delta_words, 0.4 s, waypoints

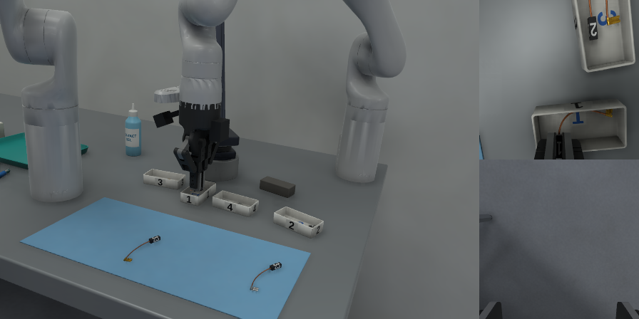R -419 123 263, 0 100 0, -95 0 -31, 85. L -59 294 746, 0 100 0, 46 0 89, 5. Camera 344, 2 32 95, 100 -7 0

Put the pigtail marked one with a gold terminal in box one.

R right 0 L left 1 down 11 away 4 ccw 8 close 5
